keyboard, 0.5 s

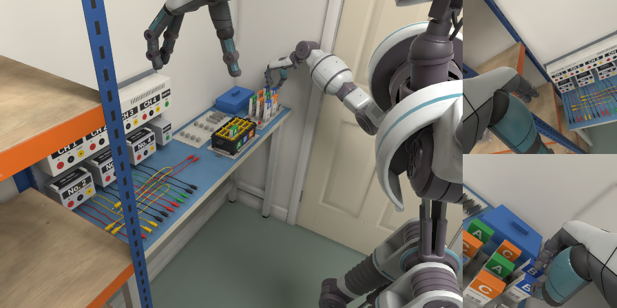R 246 712 1623, -4 98 19, -85 -13 52, 22, tips 21 37 153, 30 79 155, 6 79 155. L -54 234 617, 0 100 0, 96 0 -28, 119, tips 21 14 152, 30 -130 154, 6 -130 154. Base. Camera 1651, 2 58 81, 100 -4 0

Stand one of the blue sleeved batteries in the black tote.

R> a2 f21 w1 x11 thumb 1 4 1 index 0 -9 -1 middle 0 -7 0
